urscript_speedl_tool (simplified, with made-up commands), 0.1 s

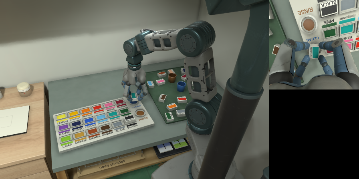R 0 703 855, 0 100 0, -80 0 60, 42, tips 0 -30 156, 31 0 157, 0 31 157, -31 0 157. Base. Camera 774, 0 62 79, 100 0 0

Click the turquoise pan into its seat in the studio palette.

speedl(in_tool([0.146, 0.015, 0.001, -0.02, 0.05, 1.37]), a=5)
rq_move(211)
set_thumb([0.000, 0.000, 0.000])
set_index([0.000, 0.000, 0.000])
set_middle([0.000, 0.000, 0.000])
set_ring([0.000, 0.000, 0.000])
set_base([0.000, 0.000, 0.00])
